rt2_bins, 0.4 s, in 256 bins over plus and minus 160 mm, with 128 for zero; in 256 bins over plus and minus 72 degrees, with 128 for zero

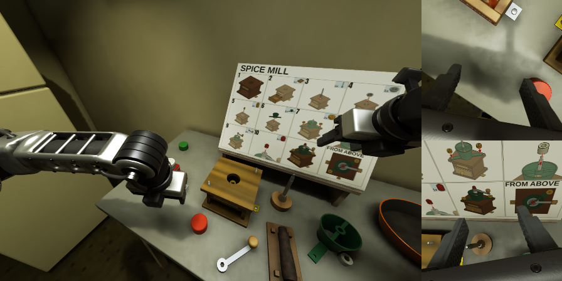R 421 -273 1067, 61 -8 -78, -14 -99 -1, 61. L 336 144 922, 25 9 -96, 1 -100 -9, 74. Base. Camera 127 8 1268, 81 7 -58, 9 -100 0

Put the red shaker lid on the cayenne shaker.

0 128 128 128 128 128 128 113 115 78 109 123 148 112 84 128 128 128
